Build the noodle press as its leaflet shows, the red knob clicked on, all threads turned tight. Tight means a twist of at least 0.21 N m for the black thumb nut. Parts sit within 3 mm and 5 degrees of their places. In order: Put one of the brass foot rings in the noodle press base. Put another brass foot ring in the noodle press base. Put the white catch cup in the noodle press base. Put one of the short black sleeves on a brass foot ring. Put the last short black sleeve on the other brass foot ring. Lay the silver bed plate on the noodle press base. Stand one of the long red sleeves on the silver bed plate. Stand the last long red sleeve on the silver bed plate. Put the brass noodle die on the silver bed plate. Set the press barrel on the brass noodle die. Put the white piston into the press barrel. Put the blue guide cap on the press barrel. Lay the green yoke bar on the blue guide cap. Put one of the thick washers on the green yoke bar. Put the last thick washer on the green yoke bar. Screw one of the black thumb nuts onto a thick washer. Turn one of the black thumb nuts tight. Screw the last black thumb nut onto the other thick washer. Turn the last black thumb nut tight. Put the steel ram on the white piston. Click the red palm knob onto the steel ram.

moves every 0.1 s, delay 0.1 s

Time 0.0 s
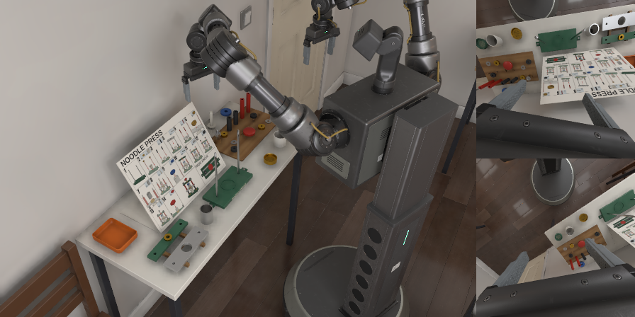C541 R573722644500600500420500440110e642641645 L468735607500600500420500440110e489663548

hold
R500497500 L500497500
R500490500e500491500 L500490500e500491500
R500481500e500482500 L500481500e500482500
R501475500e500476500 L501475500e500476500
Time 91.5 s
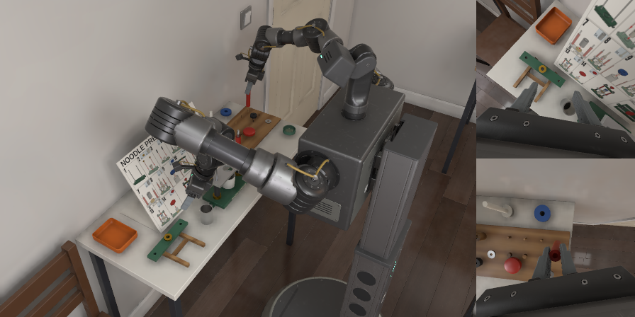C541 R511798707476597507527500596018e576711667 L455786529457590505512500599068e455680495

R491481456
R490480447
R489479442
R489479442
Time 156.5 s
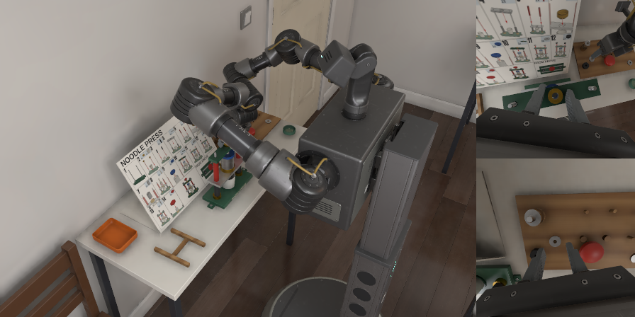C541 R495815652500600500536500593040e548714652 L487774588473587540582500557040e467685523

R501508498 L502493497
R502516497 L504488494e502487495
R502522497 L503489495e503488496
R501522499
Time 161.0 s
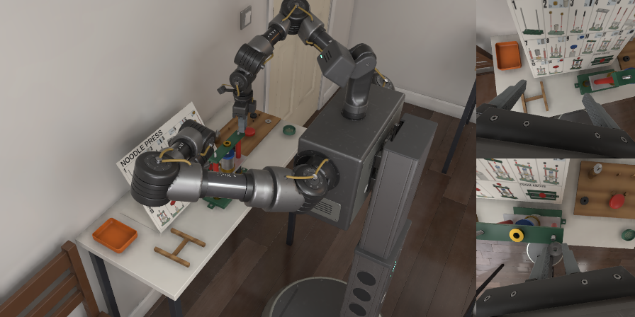C541 R504769600500600500527500596025e547677639 L454768533473587540582500557110e450689452

R491502502
R490502502
R493502502
R497503501500500501500
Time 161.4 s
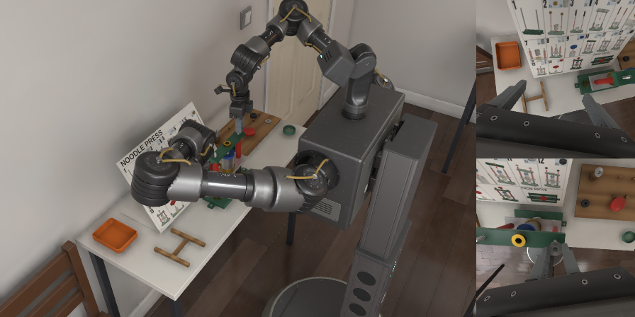C541 R500769601500600500527500596025e545678637 L454769533473587540582500557110e450689452

R499504501
R500506500
R500506500
R500504500
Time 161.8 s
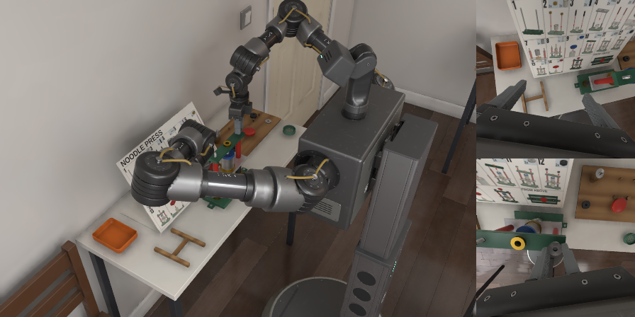C541 R500771601500600500527500596025e545680638 L454768533472587540582500557110e450689452

hold
hold
hold
R500503500
R500506500
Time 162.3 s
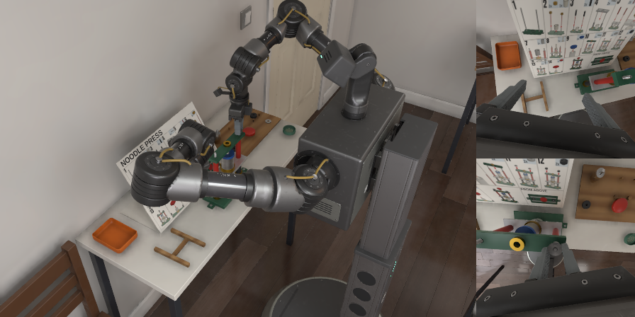C541 R500772601499600500527500596025e545680638 L454768533473587540582500557110e450689452

R500508500
R500508500500500500515
hold
hold
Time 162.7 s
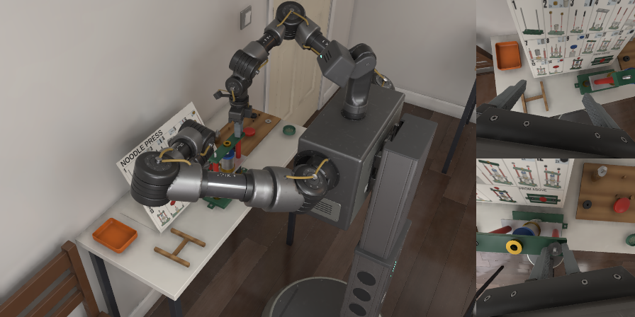C541 R500775601500600500527500596029e544682638 L454769533473587540582500557110e450689452

hold
L500500500
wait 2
R501491501
R501481503
R504478513
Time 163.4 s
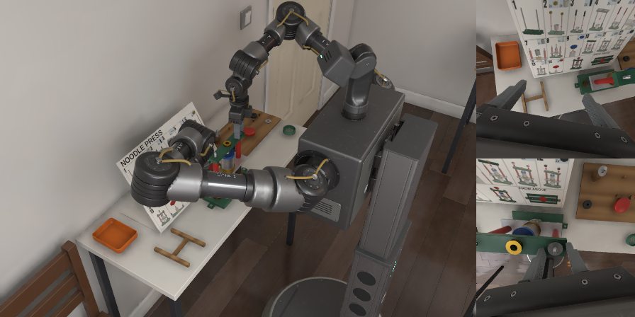C541 R500774601500600500527500596040e544681638 L454769533473587540582500557110e450689452

R507482526
R512494541
R516505551e528501525
R519515555
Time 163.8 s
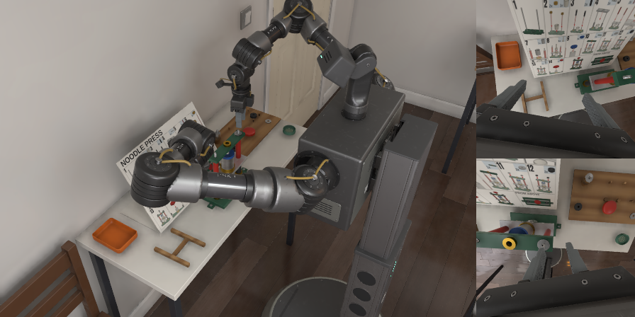C541 R502767610499600500527500596040e551678643 L454768532473587540582500557110e450689452

R519521554
R520526551
R520529550
R520531548
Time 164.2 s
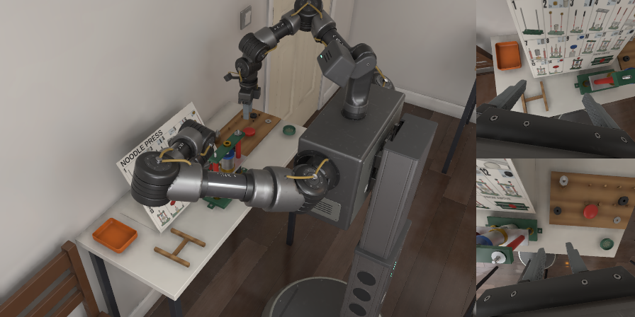C541 R510775632500600499527501596040e563683654 L454768533473587540582500557110e450689452

R520533547
R520534547
R520533546501500500500e521528517
R521534546
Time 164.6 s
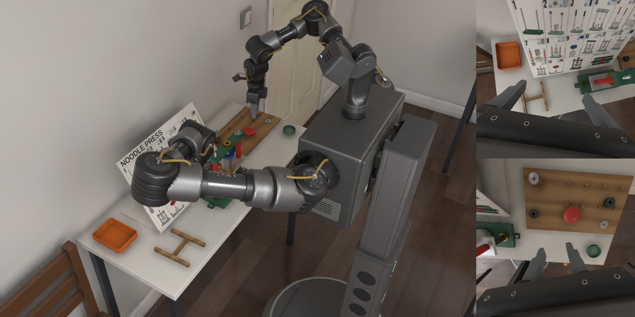C541 R518788650500600499527501596040e572692663 L454769533473587540582500557110e450689452

R521534546
R520534547e520529512
R520533547e518528510
R520532546e513525507
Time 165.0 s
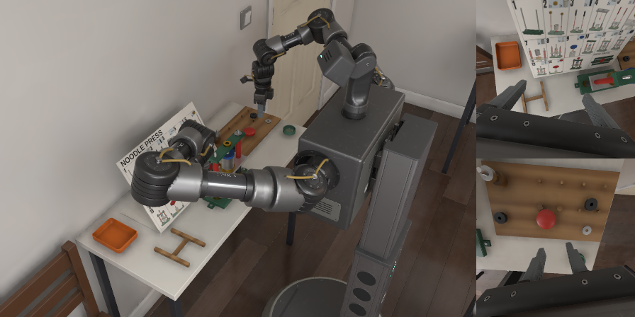C541 R526801669500600500527500596040e580703668 L454768533473587540582500557110e450689452

R519530544e510523505
R515524536e507523503
R510518526e505519503
R505509514
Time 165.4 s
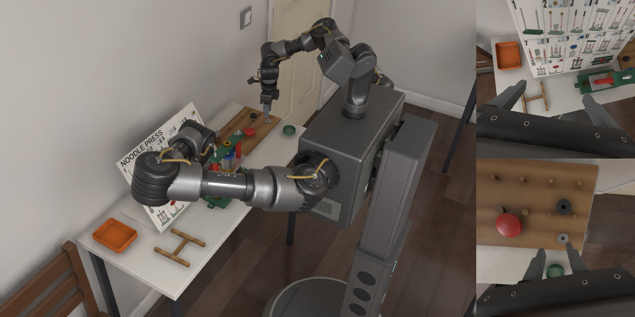C541 R533813686500600500527500596040e584713670 L454769533473587540582500557110e450689452

hold
hold
hold
hold
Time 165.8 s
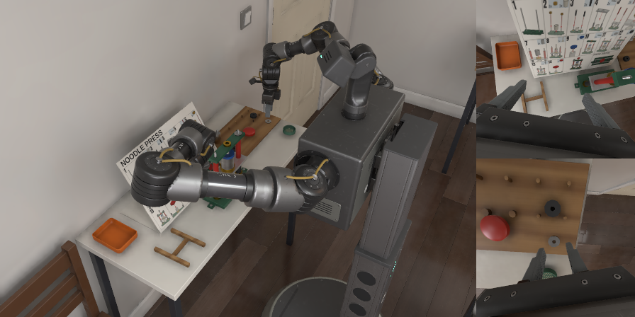C541 R534816689500600500527500596040e585715671 L454768533472587540582500557110e450689452

hold
R499507498
R499515497
R500521497
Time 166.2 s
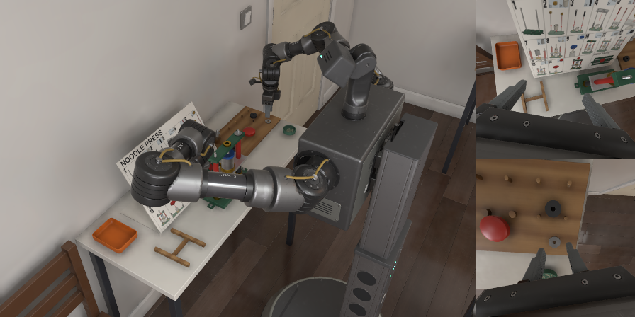C541 R534817689500600500527500596040e584716671 L454768533472587540582500557110e450689452

R500522499
R500519499
R500514500
R500507500
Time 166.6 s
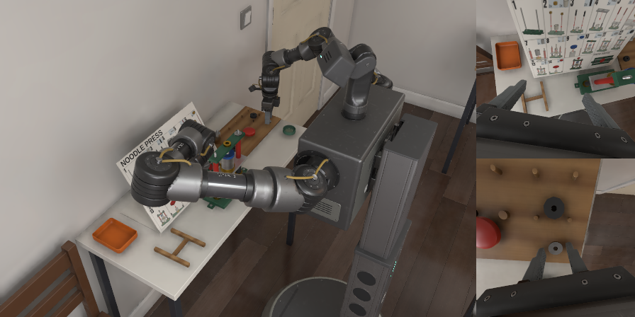C541 R534826688500600500527500596040e582722670 L454769533473587540582500557110e450689452

hold
R500500500
R500500500500500500474
hold
hold
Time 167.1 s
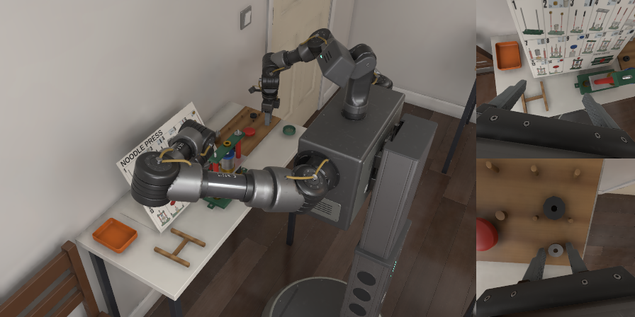C541 R534826688500600500527500596036e582722670 L454768533473587540582500557110e450689452

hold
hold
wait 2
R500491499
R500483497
